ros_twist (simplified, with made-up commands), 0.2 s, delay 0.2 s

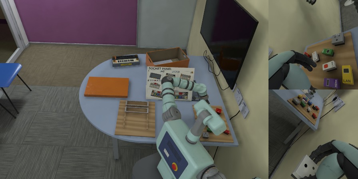R 380 -303 132, 1 -1 -100, 64 77 0, 38, tips 13 10 105, 20 60 105, 5 61 105. L 497 308 112, 0 0 -100, -28 96 0, 55, tips 13 -6 104, 20 -73 106, 6 -74 105. Base. Camera -508 -497 1419, 30 66 -68, 91 -40 2

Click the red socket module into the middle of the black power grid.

right_twist: {linear: {x: 0.000, y: 0.000, z: 0.000}, angular: {x: 0.00, y: 0.00, z: 0.00}}
right_gripper: {position: 0.023}
right_thumb: {thumb_x: 0.000, thumb_y: 0.000, thumb_z: 0.000}
right_index: {index_x: 0.000, index_y: 0.000, index_z: 0.000}
right_middle: {middle_x: 0.000, middle_y: 0.000, middle_z: 0.000}
left_twist: {linear: {x: 0.112, y: 0.011, z: -0.012}, angular: {x: 0.00, y: 0.01, z: 0.31}}
left_gripper: {position: 0.056}
left_thumb: {thumb_x: 0.000, thumb_y: 0.000, thumb_z: 0.000}
left_index: {index_x: 0.000, index_y: 0.000, index_z: 0.000}
left_middle: {middle_x: 0.000, middle_y: 0.000, middle_z: 0.000}
cmd_vel: {linear: {x: 0.001, y: -0.001}, angular: {z: 0.00}}
